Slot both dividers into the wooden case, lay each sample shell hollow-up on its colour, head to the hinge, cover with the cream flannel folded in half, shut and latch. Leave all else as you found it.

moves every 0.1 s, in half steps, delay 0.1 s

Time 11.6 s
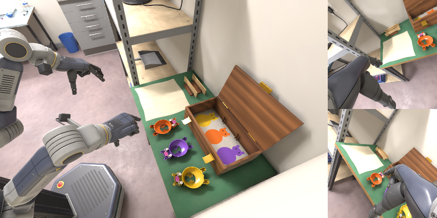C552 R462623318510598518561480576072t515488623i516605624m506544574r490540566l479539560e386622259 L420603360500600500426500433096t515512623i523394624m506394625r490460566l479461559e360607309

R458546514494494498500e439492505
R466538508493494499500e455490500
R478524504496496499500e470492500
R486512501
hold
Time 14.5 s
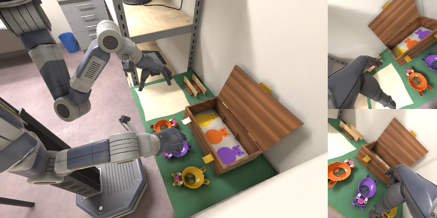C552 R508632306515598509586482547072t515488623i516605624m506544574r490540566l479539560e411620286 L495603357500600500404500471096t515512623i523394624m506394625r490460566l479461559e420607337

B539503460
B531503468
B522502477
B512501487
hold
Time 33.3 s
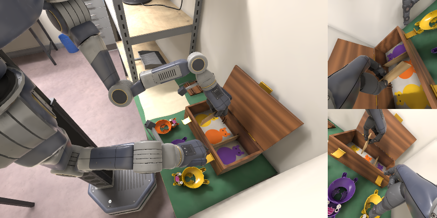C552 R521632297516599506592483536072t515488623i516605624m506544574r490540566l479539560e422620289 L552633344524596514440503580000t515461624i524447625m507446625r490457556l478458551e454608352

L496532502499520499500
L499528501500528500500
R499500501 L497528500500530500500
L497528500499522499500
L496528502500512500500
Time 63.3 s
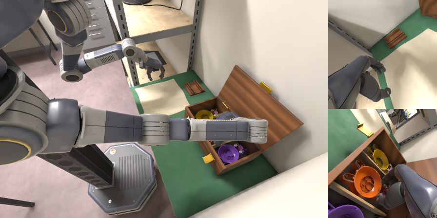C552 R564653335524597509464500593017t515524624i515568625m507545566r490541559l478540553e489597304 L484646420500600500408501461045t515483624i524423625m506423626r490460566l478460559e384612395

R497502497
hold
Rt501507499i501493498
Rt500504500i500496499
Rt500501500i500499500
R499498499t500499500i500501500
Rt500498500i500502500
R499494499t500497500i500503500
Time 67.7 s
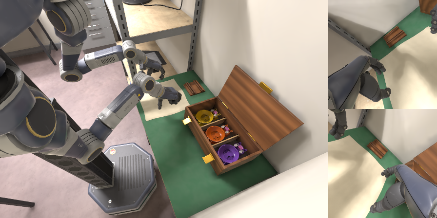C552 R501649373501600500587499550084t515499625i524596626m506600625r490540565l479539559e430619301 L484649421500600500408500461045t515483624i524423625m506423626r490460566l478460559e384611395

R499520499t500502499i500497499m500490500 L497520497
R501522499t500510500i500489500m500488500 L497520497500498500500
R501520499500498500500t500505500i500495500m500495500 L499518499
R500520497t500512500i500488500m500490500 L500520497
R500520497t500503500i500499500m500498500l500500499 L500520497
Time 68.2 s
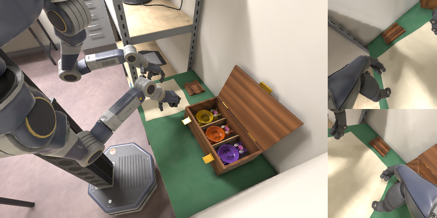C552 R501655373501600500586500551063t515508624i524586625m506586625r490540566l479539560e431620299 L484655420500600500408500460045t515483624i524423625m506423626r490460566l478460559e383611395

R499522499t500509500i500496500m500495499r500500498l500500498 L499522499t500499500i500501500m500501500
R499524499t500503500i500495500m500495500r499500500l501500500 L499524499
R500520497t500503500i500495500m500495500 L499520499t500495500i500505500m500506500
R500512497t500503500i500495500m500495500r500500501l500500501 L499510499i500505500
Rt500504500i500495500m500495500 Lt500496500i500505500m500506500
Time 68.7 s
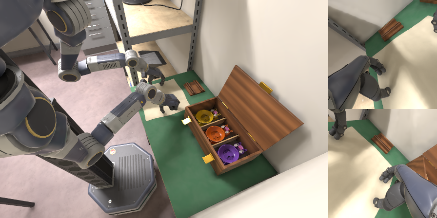C552 R502661373501600500586499551049t515515624i524578626m506578625r490540566l479539560e431620298 L484661421500600500408500460036t515479624i524428625m506428626r490460566l478460559e383611395

Ri500495500m500495500 L497500497t500496500i500505500m500506500
Rt500504500i500495500m500495500 Lt500496500i500505500m500506500
Rt500505500i500494500m500495500 Lt500496500i500506500m500506499
Rm500495500 Lt500496500i500506500m500507499
Rt500505500i500494500m500495500 Lt500496500i500506500m500506500
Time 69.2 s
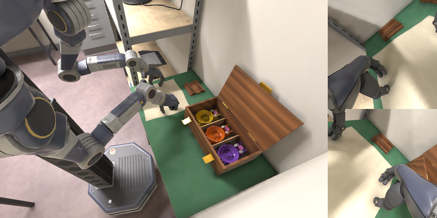C552 R501661373501600500586500551039t515517625i524572626m506571625r490540566l478539560e431620298 L484661421500600500408500460025t515474624i524435626m507435625r490460566l478460559e383611395

Rt500506500i500494500m500495500 Lt500495500i500506500m500505500
Rt500506500i500493500m500495500 Lt500495500i499507500m500505500
Rt500507499i500493499m500495500 Lt500495500i499507499m500506500
Rt500507499i500492499m500495500 Lt500495500i499509499m500505500
Rt500507499i500493499m500495500 Lt500495500i500508499m500505500
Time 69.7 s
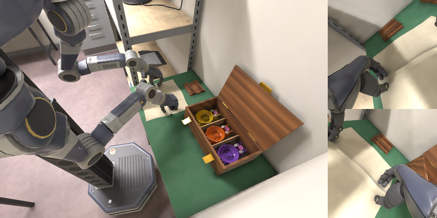C552 R502661373501600500586499551026t515523624i524564625m506563625r490540566l478539560e431620298 L484661420501600500408500460009t515467624i524442626m507444626r490460566l478460559e383611395

Ri500495500m500495500 Lt500495500i500507500m500506500
Rt500505500i500495500m500495500 Lt500495500i500507499m500506500
Rt500504500i499495500m500495500 Lt500495500i499508498m500506500
Rt500504500i499494500m500495500 Lt500495500m500505500
R497500497t500505500i499493499m500495500 L499498499t500494500
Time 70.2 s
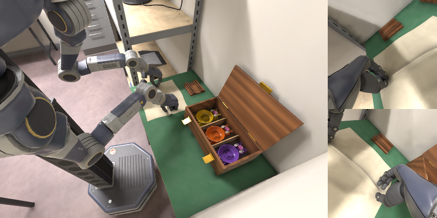C552 R502661373501600500586499551012t515530624i524559626m506555625r490540566l478539560e431620298 L484661421500600500408500460000t515461625i524452625m507451626r490460566l478460559e383611395

R497494497t500505500i500492499m500495500 L499492499t500493499
R497490497t500495500i500511499m500513500 L497490497t500504499i500494500m500489499
R499488499t500485500i500520500m500522500 L500490497t500512499i500485501m500483500
Rt500483500i501523499m500519499 L500492497t500520499i500475500m500477499
Ri500514500m500514500 Lt500521500i501477500m499481499
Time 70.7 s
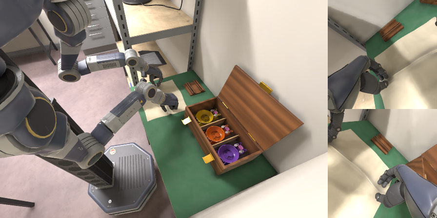C552 R502659373501600500586499551039t515519624i525574625m506572625r490540566l478539560e431620298 L484659420500600500408500460026t515474625i524433626m507432626r490460566l478460559e383611395

Li500484500m499487499
Ri499502500
R499502499 L499502499
R499508499 L499508499
R499510499t500506500i500495500m500495500 L499510499t500492500i500506500m500505500
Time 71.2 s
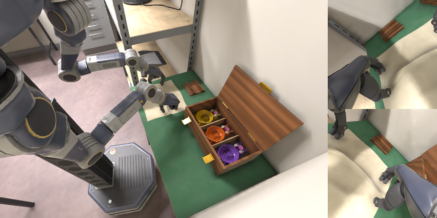C552 R502660373501600500586499551047t515515624i524578625m506577626r490540566l478539560e431620298 L484660421500600500408500460047t515484625i524422626m506423625r490460566l478460559e383611395

R499506499 L499506499t500493500
R499502499i500495500m500495500 Li500507500m500505500
Rt500504500i500495500m500494500 Lt500495500i500507500m500505500
Rt500504500i500495500 Lt500495500i500507500m500505500
Rt500504500i500495500m500494500 Li500507500m500505500
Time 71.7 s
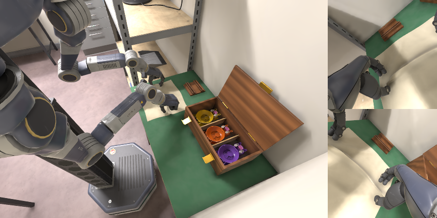C552 R502661373501600500586499551034t515522624i524570625m506571626r490540566l478539560e431620298 L484661421500600500408500460030t515476625i524432626m506430625r490460566l478460559e383611395

Rt500505500i500495500m500494499 Lt500495500i499508500m500505500
Rt500505500i500495500m500494499 Lt500494500i499508499m500505500
Rt500505500i500495500m500494500 Lt500494500i500509499m500505500
Rt500506500i500495500m500495500 Lt500495500i500508499m500505500
Rt500507499i500495500m500495500 Lt500494500i500506500m500505500
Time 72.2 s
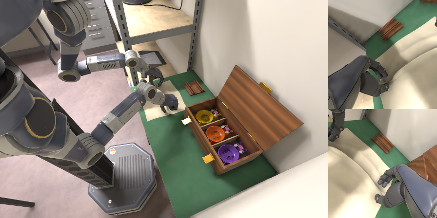C552 R501661373500600500586500551023t515524625i524563625m506563626r490540566l478539560e431620298 L483661421500600500408500460014t515469625i524442626m506437626r490460566l478460559e383611395

Rt500508499i500495500m500495500 Lt500494500i499506500m500505500
Rt500503499i500495500m500495500 Lt500493499i499507499m500506499
Ri500494500m500495500 Lt500493499i500507499m500506500
Ri500494500m500495500 Lt500493499i500507498
Ri500493499m500495500 Lm500505500
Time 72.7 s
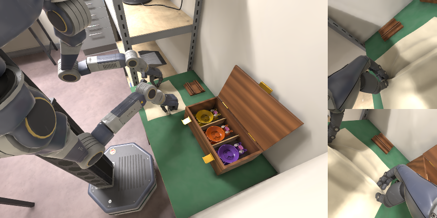C552 R502661373501600500586499550012t515528624i524556626m506554626r490540566l478539560e431620298 L484661421500600500408500460001t515463625i525450626m506445626r490460566l478460559e383611395

Ri499492499m500495500 Lm500506500
R497500497i499492498m500494499 Lt500497499i499501500m500507499
Ri499493498m500494499 Lt500493498i498501499m500503498
Rt501509498i499496498m500497498r500500499l501500499 Lt501485495i497506498m499507496r500500498l501500499
Rt502517496i498495498m499495497r500500497l501500497 L497500497t502477492i497510496m499510494r500500497l501500497
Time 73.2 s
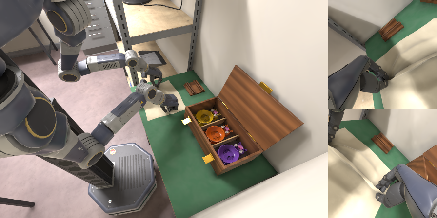C552 R502661373501600500586499551000t515531623i523547624m506547624r490540566l479539559e431620298 L484660421500600500408500460000t515462625i524450626m506447626r490460565l479460559e383611395

Rt502523493i497493497m499493495 Lt503474489i497512495m499512493
Ri497492497r500500497l501500497 Lt503476490r500500497
Rt502520493i497491496m499492495r500500497l501501497 Lr500500497l500500498
Rt502521493m498491495 Ll500500498
Ri498491496r500500497l500500498 Lr500500497l500499498
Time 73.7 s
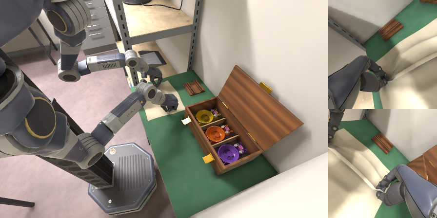C552 R501661373501600500586499551000t515534624i522547624m506548624r490540561l479540555e431620298 L483660421500600500408500460000t515458624i524454624m507447626r490460561l479460555e383611395

Rm499490495r500500497l500500498 Li496507497r500500497l501499498
R501500496l500500498 Ll500499498
Rr500501498l500501498 Lr500499498l500499498
Ll500500498
Ri497490496r500501498l500501499 Lr499499499l500499498
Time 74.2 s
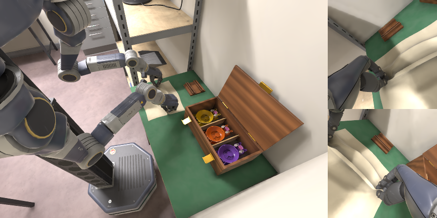C552 R502661373501600500586499551000t515535624i523547625m504545623r491541558l479540552e431620298 L483660420500600500408500460000t515458624i523452625m507447626r491459558l479459552e383611395

Rr499501499l500501499 Lr499499499
R500500497
R500488497r499501499l500501499 L500488500r500499499
R500474497i499490496r500502499 L499474499r500498499
R499462499 L500460497e500500506
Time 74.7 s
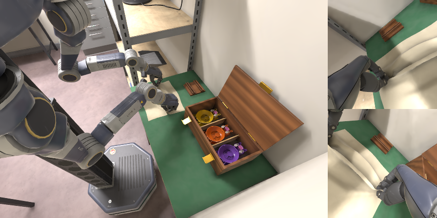C552 R502658373501600500586499551000t515535624i521547624m504544623r490542556l478542551e431620298 L484658420500600500408500460000t515458624i522452625m507447626r490458556l478458551e383611395

R497454500 L499454499e503502505
R497456500 L500456497e506504502
R499466499 L500466497
R500480497 L500480497
L499492499
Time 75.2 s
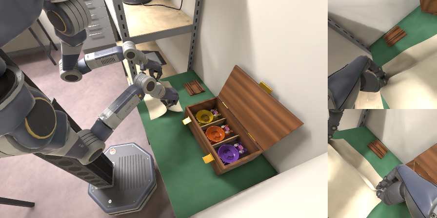C552 R502649373501600500586499551000t515535624i522547624m504544623r490543556l478542551e431619301 L484649421500600500408500460000t515458624i522452625m507447626r490457556l478458551e384612395

hold
hold
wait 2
R500478494 L500478494
R501454490e494494519 L502452489
R505424483e495488530 L507424483
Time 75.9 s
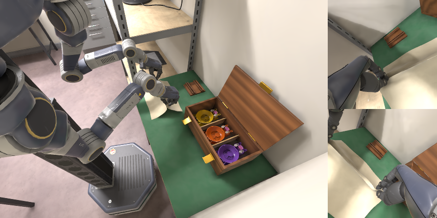C552 R502644372501600500586499551000t515535624i522547624m504544623r490543556l478542551e430618303 L484644420500600500408500460000t515458624i522452625m507447626r490457556l478458551e386613395

R508404475e501484538 L511404475501500499500
R520396462501498499500e508484542 L518396462503498497500
R531400450502498494500e514484542 L527400449503498497500
R540408439502498494500 L537408437502498494500
R549418429504498496500 L544418426502498494500
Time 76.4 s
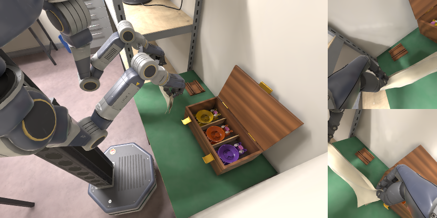C552 R509618361504600502586496552000t515535624i522547624m504544623r490543556l478542551e433614314 L490617409504600502409505459000t515458624i522452625m507447626r490457556l478458551e412622384

R557438420505498494500 L554438417502498494500
R564458412502498494500 L563458411502498494500
R568478408501500496500 L567476407504500496500
R569490406502500494500e552488511 L571488405503500497500
R571496405502500494500e556486509 L572494406501500496500
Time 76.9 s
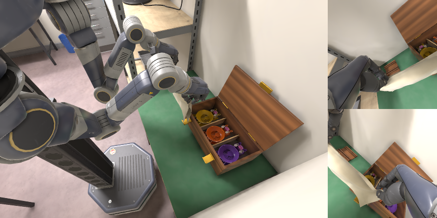C552 R527608338508600505585490552000t515535624i522547624m504544623r490543556l478542551e446611319 L508607385508600504410509458000t514458624i522452625m507447626r490457556l478458551e433620366

R572496406e566482507 L572496406502500494500
R571496408503500497500e572480500 L572496406502500494500
R571496408504500496500e575478494 L569498406
R569500406502500494500e574478488 L568500408501500496500
R563506414502500494500e567482482 L563506414502500494500
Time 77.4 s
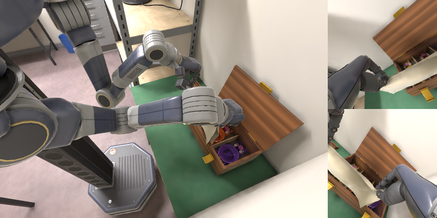C552 R547607312512599507584486552000t515535624i522547624m504544623r490543556l478542551e466605318 L528607359512599506410513458000t514457624i522452625m507447626r490457556l478458551e442613353

R540530439 L540530439501502493500
R515554468501502496500 L515554468500502494500
R499564489 L499566492
R496562502500500497500 L496564504500500497500
R506556508 L506558508
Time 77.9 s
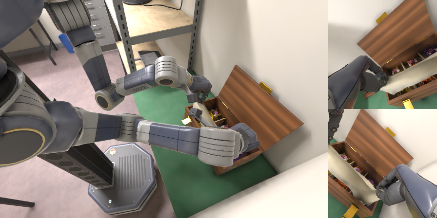C552 R553620303514599509584483552000t515535624i522547624m504544623r490543556l478542551e465609312 L534620351515599507410517459000t514457624i522452625m507447626r490457556l478458551e438616356

R519550512e489506498 L519550512
R531546514e502498504 L531546514
R535544515e509496502 L535546515
R535542515e513494501 L534544516
R534542516 L534540516
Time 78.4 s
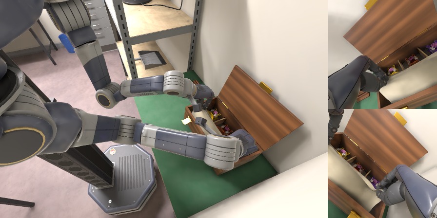C552 R561634307514599509584483552000t515535624i522547624m504544623r490543556l478542551e465609312 L542634354515599507410517459000t514457624i522452625m507447626r490457556l478458551e439616358

R532540515 L532540515
R532538515 L531540514
R532536515 L531536514
R531532514 L531530514
R528520514 L529522515
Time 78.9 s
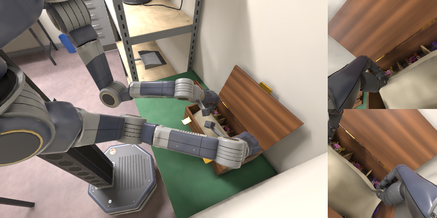C552 R571645310514599509584483552000t515535624i522547624m504544623r490543556l478542551e470607311 L552644358515599507410517459000t514457624i522452625m507447626r490457556l478458551e444615358

R525510511 L526512513
R515502508 L515502508
hold
R497498500 L497498500
R496498499501500499500
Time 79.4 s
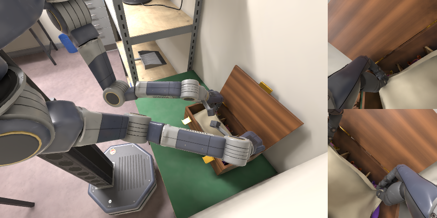C552 R575646312515599509584483552000t515535624i522547624m504544623r490543556l478542551e473606311 L556646359516599507410517459000t514457624i522452625m507447626r490457556l478458551e447614358

hold
hold
R499500501
hold
Rt502518494i499493497m501495497r500500501l500500501 Lt503482493i499507497m499509495r500500501l500500501
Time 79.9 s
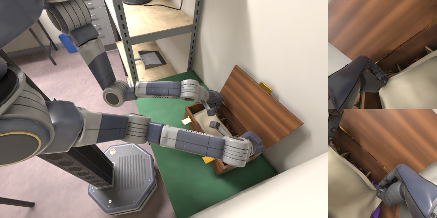C552 R575646312515598509584482552000t515535624i522547624m504544623r490543556l478542551e473606311 L556646359516599507410517459000t514457624i522452625m507447626r490457556l478458551e447614358

R497496500t501508497i502505501m502505500r500498503 L497496500t502495497i501497500m499500498r500502503l500500503
R497494500t500497500i502515501m501517502r500499505l501498505 Lt501510500i501487501m500490499r500501505l500501505
Rt499492500m501518501r500498505l501497507 L497496500t500515500i501487500m500488499r500502505l501502504
R499496501t499489501i500516500m501518501r500499504 L499496501t500517501i500486500m500488500l500501503
R499496501t499493501i500509500m501509501r500500502l500499504 L499494501t500509501i500491500m500494501r500500502
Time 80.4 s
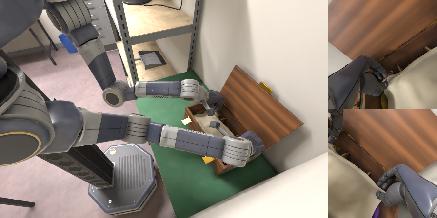C552 R575646312515598509584482552017t515529624i524562625m506562624r490541562l479539557e473606311 L555645359516599507410517459018t515470624i524439625m506435625r490459562l478460556e447614358

R499486501t500498501r500500502 L499486501r500500502l500500502e504496490
R500468503i500501500r500500502 L500470500r500500502
R496450499m500504501r500500502e509486514 L494452498501500499500i500499500r500500502
R487438494501500499500r500500502 L484438497i500499500r500500502l500500501
R474428485502500494500t500497500i500503500m500502500 L468428493502500494500t500503500i500497500m500498500
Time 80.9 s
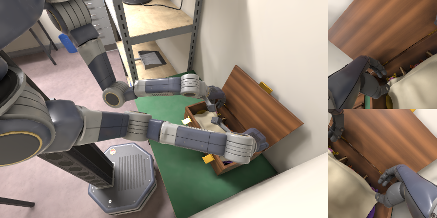C552 R574636312516598510584481552025t515527625i524567625m507568626r490541565l478539559e473604314 L554636359516598508411518459025t515473625i524434625m506433626r490459565l478460558e447613356

R454422473504500493500 L448422489504500490500
R449430471505500491500t500496500i500503500m500502500 L443432489505500491500t500503500i500497500m500497500l501501501
R460448476505500494500 L454448491504500493500
R477472487503500497500e499498504 L474470496
R491490495 L490488499
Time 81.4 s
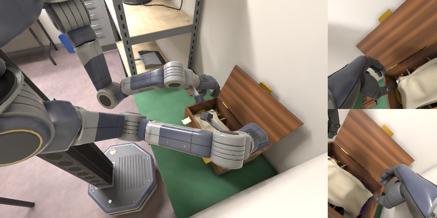C552 R564620305523597513582474551032t515523625i524570625m507571626r490541566l478539559e469606314 L543620357524597511412526460032t515476625i524430625m506430626r490459565l479461559e441615357

hold
hold
hold
L497498500501500499500
hold
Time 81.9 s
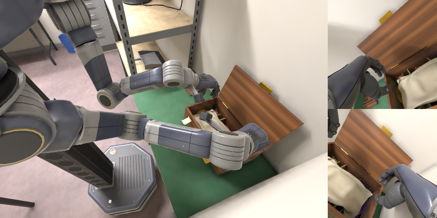C552 R564620305522597513582474551032t515523625i524570625m507571626r490541566l478539559e469606314 L543620357524597511412526460032t515476625i524430625m506430626r490459565l479461559e440615357

R496496502
L499500501
hold
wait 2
Lt500504500i499495501m500504498
Lt500515501i497483502m499517486
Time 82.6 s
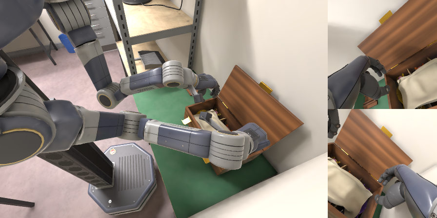C552 R564620306522597513582474551032t515523625i524570625m507571626r490541566l478539559e469606314 L543620357524597511412526460032t515477625i524429626m506430625r490459565l479461559e440615357

Lt500527501i495475501m499524469
Lt500528499i493474498m500521456
Lt500522497i494481496
hold
Lm500501494
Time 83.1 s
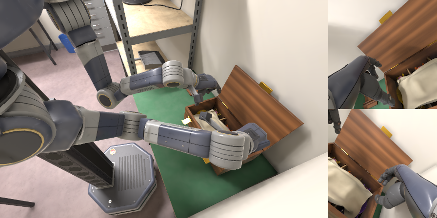C552 R564620306522597513582474551032t515523625i524570625m507571626r490541566l478539559e469606314 L543620357524597511412526460069t515511623i516396624m506457578r490459565l479461559e440615357

Lm500499496
Lt500497501i500502501m500499497
R483496495501500499500 L505492497504508504500t500499500i500501500
R465490488503502497500 L515484492510518509500t500497501i500503501
R442486478504504496500 L526474486519530512500r500500501
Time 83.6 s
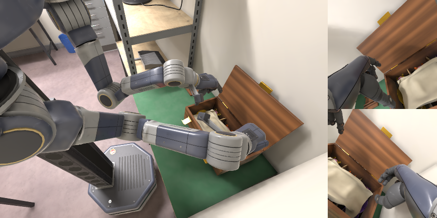C552 R559619304524596514582472549032t515523625i524570625m507571626r490541566l478539559e467608313 L546618356520597515408524470069t515510624i515397624m506456574r490459566l479461559e443614355

R422482468502506494500 L533466481528540514500t500496501i500504501
R408478459504508493500e430536473 L538460478533548514500
R402478454505510494500e426536463 L540460476536550511500i500505500
R409480452505510494500e426534451 L534464479534548506500t500498501i500504501
R421484454505508494500e428528442 L529468483530542502500t500493501i500508501m500500498r500500498l500500499
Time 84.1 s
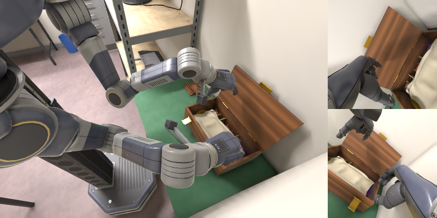C552 R538614293531594515584465542032t515523625i524570625m507571626r490541566l478539559e447618304 L555609351521592534402517514062t515506625i515403625m506456574r490459566l479461559e455607352

R431484457502506494500e433520446 L527470484527538500500t500496500i500503500m500501500r500501500l500500501
R439484460502506494500e460502497 L526474486527538497500t500499499m500500501
R442486462502508494500e487486548 L523474489525538496500m500500501r500500501l500500501
R446490468504506496500e499482555 L523474489525538493500t500500499i500502500
R454492473503504497500e502486537 L528470487528544490500t500496500
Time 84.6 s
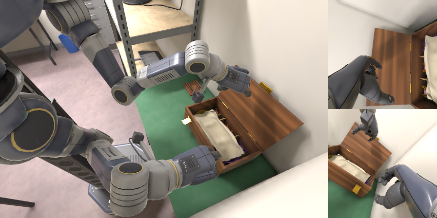C552 R522609283538591516584459535032t515523625i524570625m507571626r490541566l478539559e438618306 L564601347538580546415511551057t515503624i515407625m506456574r490460566l479461560e461604353

R468494479501504499500e504490522 L530466484532550485500t500495500i500505500
R482498490e502498510 L532464482533554481500t500496500
R493500496e500502500 L532466485530552478500t500496500i500505500
Re500502497 L532470488526550477500t500496500
L531478492520544480500t500496500
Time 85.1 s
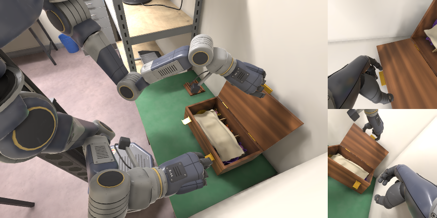C552 R518609280539591516584458534032t515523625i524570625m507571626r490541566l478539559e438616309 L575590342574556538453502588046t515496625i515414625m506456574r490460566l478461560e465604360

L533494502512530487500t500496500
L533506511505516491500t500497500i500505500m500500499r500500499l500500499
L529514512t500501500i499500500m501500500
L520512510t500496500i500505500m501500500
L509506505i500505500m500500501l501500500
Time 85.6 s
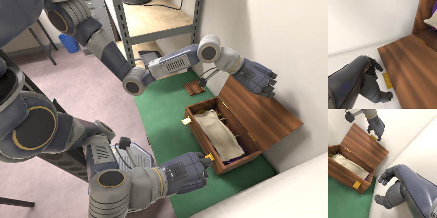C552 R518609280539591516584458534032t515523625i524570625m507571626r490541566l478539559e438616309 L583592344580550532463500593040t515492625i515417625m507456574r490460565l478461559e469602364

L503502503i500505500m499500500r500500501
Lt500496500i500505500
L499500501t500496500i500505500
Li500501500
Lt500496500i500499500
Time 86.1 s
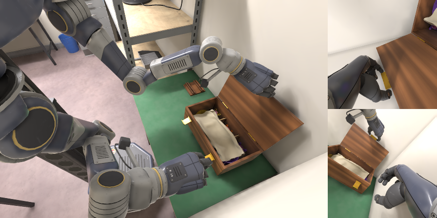C552 R518609280539591516584458534032t515523625i524570625m507571626r490541566l478539559e438616309 L584593344580550532463500593032t515486625i515422626m506456574r490460566l479461559e469602364

Lt500496500i500499500
Lt500496500
Lt500499500i500503500
Lt500495499i500507499m500500499r500500498l500500499
L486496495t500491499i501512499m501500497r500500497l500500497
L467494489t500489498i501512498e482514490
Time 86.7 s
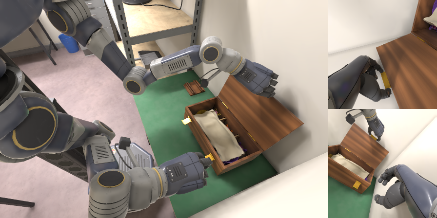C552 R518609280539591516584458534032t515523625i524570625m507571626r490541566l478539559e438616309 L582592343580550532463500593029t515483624i515423625m506456572r490460564l479461558e469602364

L443496479t500488498i501513498m500500497r500500497e467524486
L425498471t501488498m500500497r500500497l501499498
L414504467m500500497l501499498
L414514467m500500497r500500497l500499498
L419524468
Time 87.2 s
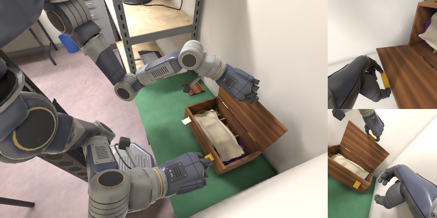C552 R517609280539591516584458534032t515523625i524570625m507571626r490541566l478539559e438617309 L564594336581550532463500593028t515483624i515423625m506456568r490460561l479460555e456611363

L420532469m500500497r500500497l500500498
L425542471
L428550473m500500497r500499498l500499498
L432558474
L440564477
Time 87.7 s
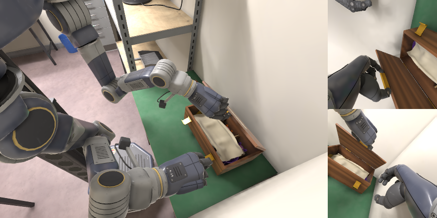C552 R518609280539591516584458534032t515523625i524570625m507571626r490541566l478539559e438617309 L544607328581550532463500593028t515483624i515423625m506456564r491459557l478459552e438619369

L448570481m500499498r499499499l500499499
L454574483
L461576487
L470576489r500498499
L480566493
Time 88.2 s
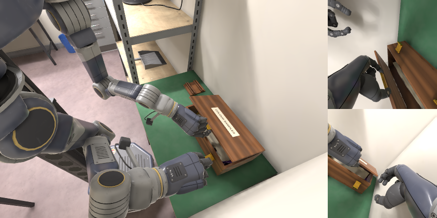C552 R518609280539591516584458534032t515523625i524570625m507571626r490541566l478539559e438617309 L533627324580550532463500593029t515483624i515423625m506455562r490458556l478458551e426622378

L487552497
L490538499
L493532499
L494520500
hold
